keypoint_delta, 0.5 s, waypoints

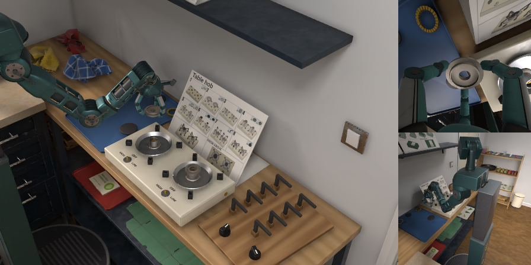R -192 1226 1662, 0 100 1, -24 1 -97, 70, tips 0 -43 152, 38 22 152, -38 22 152. Base. Camera 1343, 0 63 78, 100 0 0

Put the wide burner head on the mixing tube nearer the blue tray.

R509479374536500459464498536t500511498i487492497m512493497 B500500500
